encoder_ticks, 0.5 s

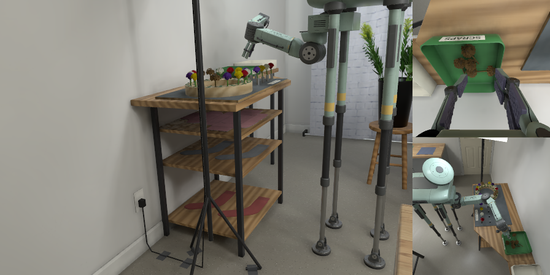R joints 2 109 84 76 -80 -94 -77, 765 -395 998, 46 -1 -89, 1 100 -1, 56. Torso joints 606. Base. Camera -249 1802 1130, 51 -81 -28, -85 -52 -6
2076,3285,3003,2912,1136,975,1173,56,606,0,0,2048

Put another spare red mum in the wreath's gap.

1917,3286,2888,3156,1000,887,1065,56,606,0,0,2048
